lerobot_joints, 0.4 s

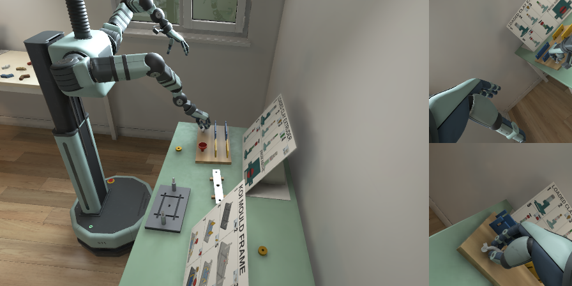R joints 99 -13 42 79 46 28 8, 560 33 37, 14 0 -99, 99 -2 14, 9, tips 13 27 104, 20 46 105, 5 50 105, -9 34 52. L joints 167 69 48 135 77 -6 -28, 401 299 330, 0 0 -100, -100 0 0, 81, tips 13 10 103, 18 -89 104, 3 -89 105, -11 -90 102. Torso joints 765. Base. Camera 570 -1108 792, 4 80 -60, 100 0 6
{"right_j1.pos": 98.7, "right_j2.pos": -12.9, "right_j3.pos": 41.5, "right_j4.pos": 78.8, "right_j5.pos": 46.3, "right_j6.pos": 28.1, "right_j7.pos": 7.6, "right_grip.pos": 11, "right_thumb_x.pos": 13.0, "right_thumb_y.pos": 26.5, "right_thumb_z.pos": 104.2, "right_index_x.pos": 20.0, "right_index_y.pos": 45.6, "right_index_z.pos": 105.3, "right_middle_x.pos": 5.2, "right_middle_y.pos": 50.4, "right_middle_z.pos": 105.2, "right_ring_x.pos": -8.8, "right_ring_y.pos": 33.9, "right_ring_z.pos": 52.3, "left_j1.pos": 166.7, "left_j2.pos": 68.6, "left_j3.pos": 47.8, "left_j4.pos": 134.8, "left_j5.pos": 77.3, "left_j6.pos": -6.3, "left_j7.pos": -28.3, "left_grip.pos": 100, "left_thumb_x.pos": 12.6, "left_thumb_y.pos": 10.3, "left_thumb_z.pos": 103.3, "left_index_x.pos": 17.7, "left_index_y.pos": -89.0, "left_index_z.pos": 104.3, "left_middle_x.pos": 3.3, "left_middle_y.pos": -89.5, "left_middle_z.pos": 105.3, "left_ring_x.pos": -10.6, "left_ring_y.pos": -90.1, "left_ring_z.pos": 102.1, "t1.pos": 765.1, "forward.pos": 0.0, "left.pos": 0.0, "turn_left.pos": 0.0}

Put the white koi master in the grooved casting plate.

{"right_j1.pos": 100.5, "right_j2.pos": -12.4, "right_j3.pos": 42.5, "right_j4.pos": 80.6, "right_j5.pos": 47.3, "right_j6.pos": 27.6, "right_j7.pos": 8.3, "right_grip.pos": 0, "right_thumb_x.pos": 13.0, "right_thumb_y.pos": 29.0, "right_thumb_z.pos": 103.7, "right_index_x.pos": 19.7, "right_index_y.pos": 44.5, "right_index_z.pos": 104.9, "right_middle_x.pos": 5.1, "right_middle_y.pos": 48.1, "right_middle_z.pos": 105.0, "right_ring_x.pos": -8.8, "right_ring_y.pos": 33.9, "right_ring_z.pos": 53.1, "left_j1.pos": 166.7, "left_j2.pos": 68.6, "left_j3.pos": 47.8, "left_j4.pos": 134.8, "left_j5.pos": 77.3, "left_j6.pos": -6.3, "left_j7.pos": -28.3, "left_grip.pos": 100, "left_thumb_x.pos": 12.6, "left_thumb_y.pos": 10.3, "left_thumb_z.pos": 103.3, "left_index_x.pos": 17.8, "left_index_y.pos": -89.0, "left_index_z.pos": 104.3, "left_middle_x.pos": 3.3, "left_middle_y.pos": -89.5, "left_middle_z.pos": 105.3, "left_ring_x.pos": -10.6, "left_ring_y.pos": -90.1, "left_ring_z.pos": 102.1, "t1.pos": 765.1, "forward.pos": 0.0, "left.pos": 0.0, "turn_left.pos": 0.0}
